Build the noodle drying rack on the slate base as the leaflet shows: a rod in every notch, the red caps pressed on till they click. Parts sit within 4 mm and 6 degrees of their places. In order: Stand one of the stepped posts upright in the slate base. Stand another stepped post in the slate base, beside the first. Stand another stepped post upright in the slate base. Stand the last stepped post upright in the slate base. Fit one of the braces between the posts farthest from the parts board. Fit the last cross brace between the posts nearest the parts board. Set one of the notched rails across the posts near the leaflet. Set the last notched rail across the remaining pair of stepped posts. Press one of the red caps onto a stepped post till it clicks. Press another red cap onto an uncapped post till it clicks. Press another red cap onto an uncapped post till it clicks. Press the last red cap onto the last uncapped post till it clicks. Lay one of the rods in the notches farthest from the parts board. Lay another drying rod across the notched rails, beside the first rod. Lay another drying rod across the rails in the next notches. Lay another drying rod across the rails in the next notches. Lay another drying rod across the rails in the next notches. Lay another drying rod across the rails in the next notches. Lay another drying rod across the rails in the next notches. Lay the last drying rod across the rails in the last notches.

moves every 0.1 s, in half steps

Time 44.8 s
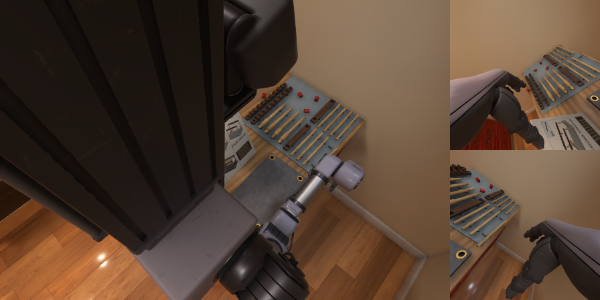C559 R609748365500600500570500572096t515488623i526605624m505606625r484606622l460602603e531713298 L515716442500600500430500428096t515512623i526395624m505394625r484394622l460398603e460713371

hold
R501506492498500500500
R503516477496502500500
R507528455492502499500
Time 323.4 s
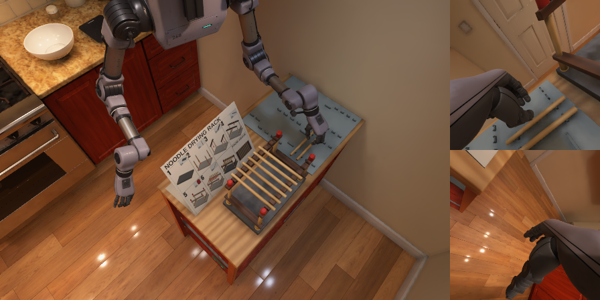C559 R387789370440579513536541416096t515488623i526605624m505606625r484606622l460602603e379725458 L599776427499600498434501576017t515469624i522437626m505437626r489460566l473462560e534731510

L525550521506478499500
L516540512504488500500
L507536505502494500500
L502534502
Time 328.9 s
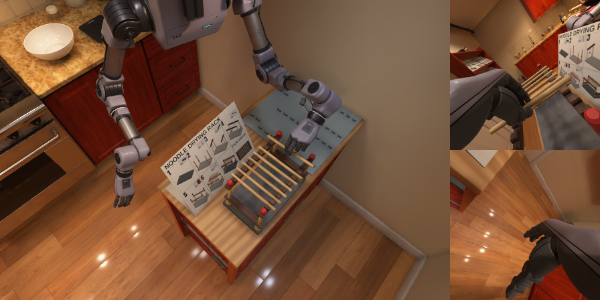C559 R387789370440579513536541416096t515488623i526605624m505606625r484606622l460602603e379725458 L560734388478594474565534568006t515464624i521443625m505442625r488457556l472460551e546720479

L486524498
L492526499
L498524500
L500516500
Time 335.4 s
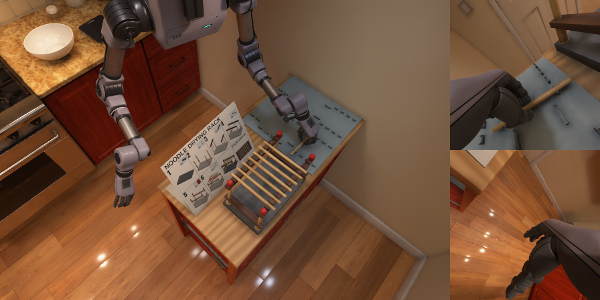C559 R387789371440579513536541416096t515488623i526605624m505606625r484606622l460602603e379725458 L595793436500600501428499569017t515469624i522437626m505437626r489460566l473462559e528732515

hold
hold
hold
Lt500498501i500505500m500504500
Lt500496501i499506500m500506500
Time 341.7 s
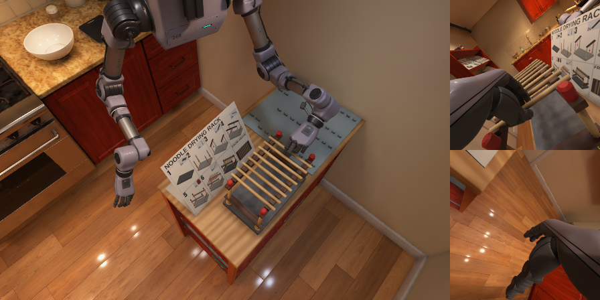C559 R387789370440579513536541416096t515488623i526605624m505606625r484606622l460602603e379725458 L564745394477594475565534568014t515468624i522439626m505439625r488457556l472460551e548721485

Lr500501505l500501504
L500496500r500503506l501502505
L500482500r500503507l501502506
L500464502r500501505l500501505
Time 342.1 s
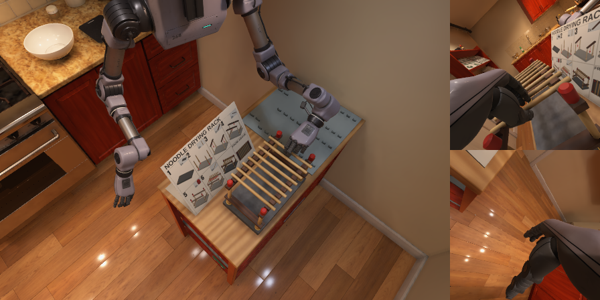C559 R387789370440579513536541416096t515488623i526605624m505606625r484606622l460602603e379725458 L564745394477594475565534568017t515469624i522437626m505437625r489459561l473462555e548721485

L495442507r500500504
L487426512l500500502
L482416518
L480418520
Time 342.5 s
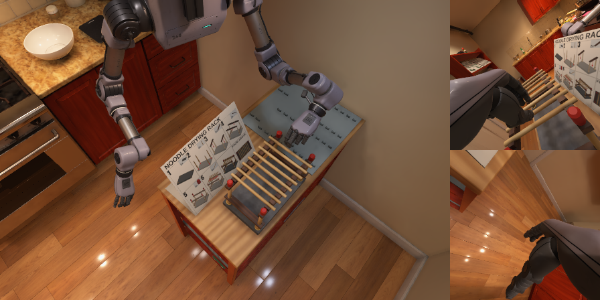C559 R387789370440579513536541416096t515488623i526605624m505606625r484606622l460602603e379725458 L561728396477594475565534568017t515469624i522437626m505437625r489460566l473462559e550720485

L482434516
L487458512
L495478507
hold
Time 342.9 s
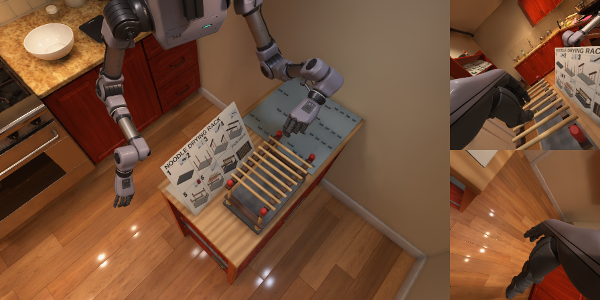C559 R387789370440579513536541416096t515488623i526605624m505606625r484606622l460602603e379725458 L558718399477594475565534568017t515469624i522437626m505437625r489460566l473462559e552720486

L500500498
hold
hold
hold
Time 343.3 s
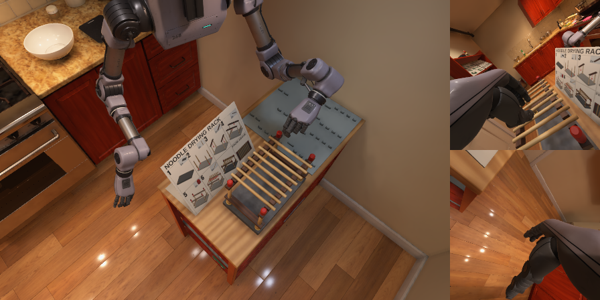C559 R387789370440579513536541416096t515488623i526605624m505606625r484606622l460602603e379725458 L558718399477594475565534568017t515469624i522437626m505437625r489460566l473462559e552720486

hold
hold
hold
hold
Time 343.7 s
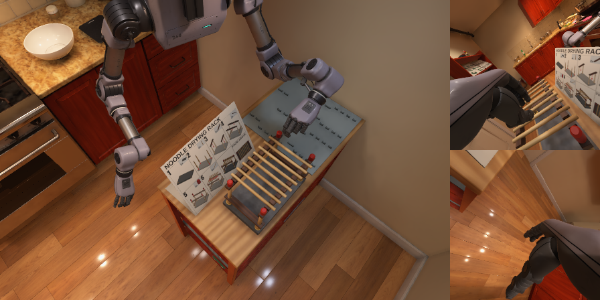C559 R387789370440579513536541416096t515488623i526605624m505606625r484606622l460602603e379725458 L558718399477594475565534568017t515469624i522437626m505437625r489460566l473462559e552720486

hold
hold
hold
hold
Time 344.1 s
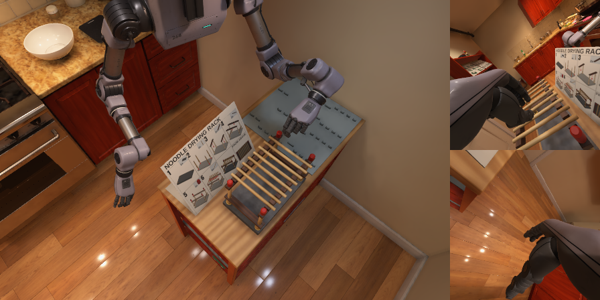C559 R387789370440579513536541416096t515488623i526605624m505606625r484606622l460602603e379725458 L558718399477594475565534568017t515469624i522437626m505437625r489460566l473462559e552720486

done
